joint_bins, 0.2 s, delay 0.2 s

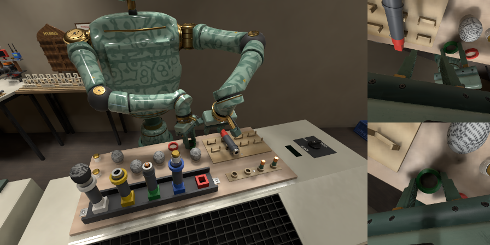R joints 67 -11 -97 78 82 -90 75, 360 159 12, 14 14 -98, 71 -71 0, 46. L joints 94 40 -109 89 142 -106 78, 419 237 109, -41 -1 -91, 0 -100 1, 46. Torso joints 409. Base. Camera 902 18 523, -80 17 -58, 23 97 -4

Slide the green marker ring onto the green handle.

140 137 136 140 143 117 130 82 121 132 126 112 133 120 113 117 128 128 128 128
